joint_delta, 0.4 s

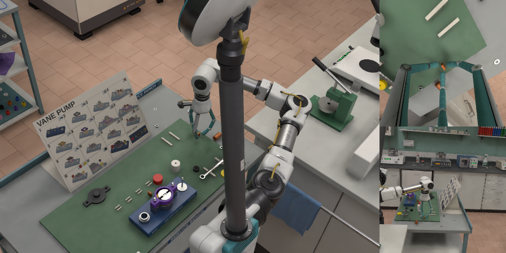R joints 111 75 -90 98 -86 99 -89, 515 -398 32, 0 0 -100, 39 -92 0, 26, tips 0 -20 199, 16 10 199, -17 9 199. Torso joints 209. Camera -281 596 1375, 45 -53 -72, -73 -68 5

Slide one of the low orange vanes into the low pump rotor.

R499500500500500498500491t500504500i496498500m504498500
